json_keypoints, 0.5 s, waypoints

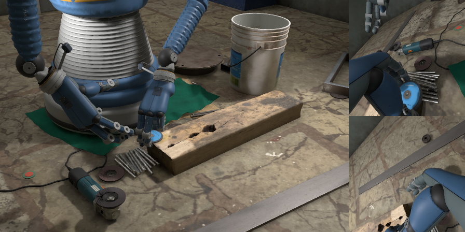R 581 -267 335, -9 92 -37, 70 -20 -68, 154, tips 27 -17 196, 42 166 198, 11 168 199, -18 64 107. L 472 -66 105, 0 0 -100, -59 81 0, 93, tips 27 -16 198, 42 -134 200, 11 -135 200, -18 -68 91. Camera 1627 -858 976, -68 54 -49, 61 79 1
{"right": {"points": [592.0, -377.5, 379.0, 520.4, -248.7, 394.2, 641.8, -284.3, 275.3], "thumb": [26.6, -17.1, 196.5], "index": [41.6, 166.2, 198.5], "middle": [11.2, 167.8, 199.1], "ring": [-18.5, 64.2, 106.7]}, "left": {"points": [471.6, -66.0, 225.5, 438.7, -20.5, 105.3, 505.0, -111.9, 105.6], "thumb": [26.7, -15.6, 197.8], "index": [42.1, -134.4, 200.0], "middle": [11.3, -134.6, 199.6], "ring": [-18.5, -68.1, 90.7]}}

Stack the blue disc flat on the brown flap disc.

{"right": {"points": [592.0, -377.5, 379.0, 532.2, -252.2, 382.6, 630.0, -280.8, 286.8], "thumb": [26.7, 1.9, 197.7], "index": [41.5, 146.1, 199.4], "middle": [11.1, 148.2, 199.1], "ring": [-18.4, 64.1, 106.4]}, "left": {"points": [486.9, -53.6, 286.7, 454.6, -21.0, 165.4, 514.1, -99.4, 168.5], "thumb": [27.5, -27.9, 197.9], "index": [41.7, -126.6, 199.8], "middle": [11.3, -128.1, 199.0], "ring": [-18.5, -68.2, 90.7]}}
